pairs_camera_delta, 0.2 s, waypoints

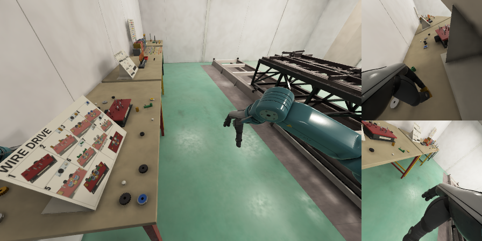R 210 53 526, 0 79 61, -11 -61 79, 96, tips 15 -12 123, 21 106 124, 4 106 125. L -583 173 560, 21 69 69, 47 54 -69, 0, tips 15 -36 124, 16 -57 126, 6 -44 69. Base. Camera 554, 0 -79 -61

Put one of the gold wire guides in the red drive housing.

R: position x=+0 y=+0 z=+0 | L: position x=+3 y=-41 z=-33 rotation rx=-1.0 ry=+1.5 rz=+3.0 thumb thumb_x=+1 thumb_y=-12 thumb_z=-4 index index_x=+2 index_y=+14 index_z=-5 middle middle_x=+0 middle_y=+0 middle_z=-2
